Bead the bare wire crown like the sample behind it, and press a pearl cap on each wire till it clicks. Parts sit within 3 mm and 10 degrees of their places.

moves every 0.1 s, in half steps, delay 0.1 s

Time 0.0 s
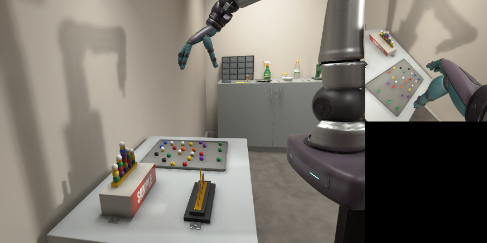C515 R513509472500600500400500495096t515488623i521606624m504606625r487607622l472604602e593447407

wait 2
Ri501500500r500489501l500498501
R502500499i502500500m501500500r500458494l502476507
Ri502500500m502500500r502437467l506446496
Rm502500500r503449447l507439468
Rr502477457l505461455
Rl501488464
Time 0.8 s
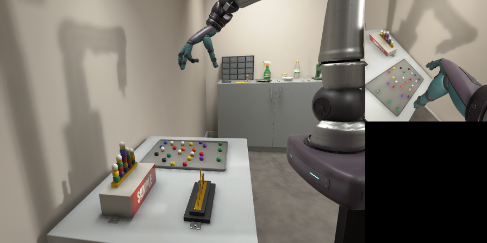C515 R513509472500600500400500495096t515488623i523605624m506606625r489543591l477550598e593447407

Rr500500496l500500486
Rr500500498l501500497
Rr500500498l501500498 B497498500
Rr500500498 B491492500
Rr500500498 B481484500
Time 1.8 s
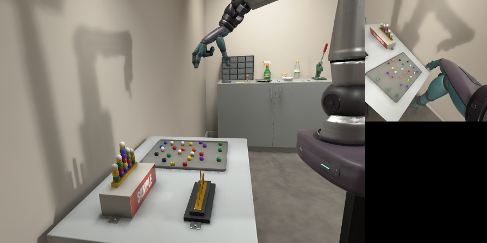C515 R529509486500600500400500495096t515488623i523606624m506606625r490540567l479539560e608447421

B449457500
B450458500
B453461500
B458465500
B465470500
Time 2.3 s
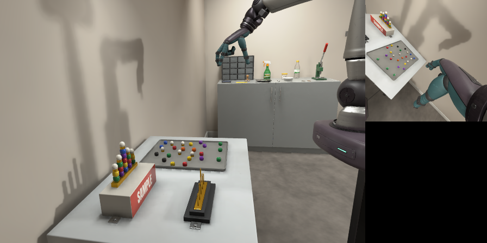C515 R556509512500600500400500495096t515488623i523606624m506606625r490540566l479539560e637447449

B473477500
B482485499
B491493499
hold
hold
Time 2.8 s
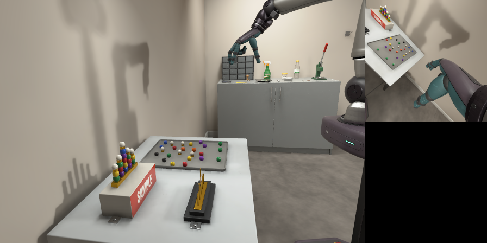C515 R566509521500600500400500495096t515488623i523606624m506606625r490540566l479539560e646447456

hold
hold
hold
R485512488500506500500t500509501i500488501m500491500
R464526473500512500500t500512501i500485501m500488500
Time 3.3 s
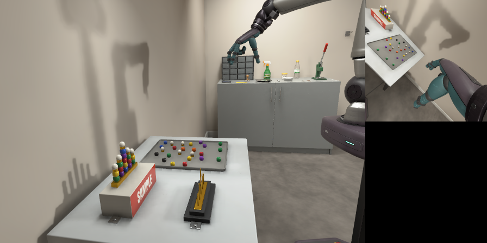C515 R566509521500600500400500495096t515488623i523606624m506606625r490540566l479539560e645447456

R438544454500518500500t500513501i501487500m500488500
R421556441500524500500t500512500i501489500m500488500
R411566433500528500500t500513500i500488500m500488500
R406570429501530502500t500512500i500488500m500488500
R406570429501528502500t500512500i500488500m500488500
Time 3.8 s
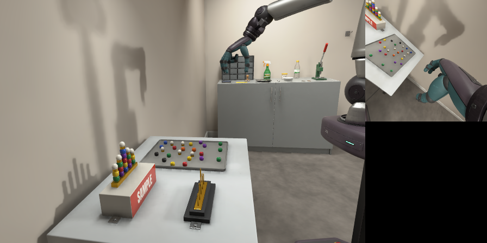C515 R551520510501600499401501511060t515509624i524582625m506586625r490540566l479539560e644447457

R406570429501528502500t500511500i500488500m500488500
R406570429501530502500t500509500i500488500m500488500
R405572430501530502500t500509500i500495500m500488500
R405572430501530502500t500509500i500495500m500495500
R405572430501530502500t500503500m500495500
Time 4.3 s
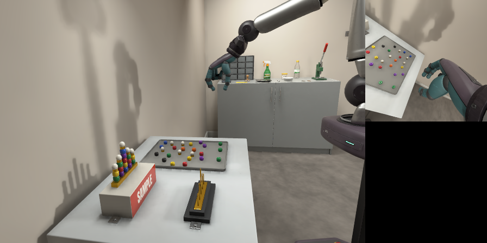C515 R532534496501600500405501531030t515522624i524567625m506569626r490540566l479539560e635449461

R406572429501530502500t500504500
R407572430501530502500t500503499i500498499m500497499r500500499l500500499
R407572430501530502500t501511498i499495499m500494498r500500497l500500498
R408574432499530503500t500501500i500501500m501500500r500499500l501500500
R410574431499530503500i500502501m500501501r500500501l500500501
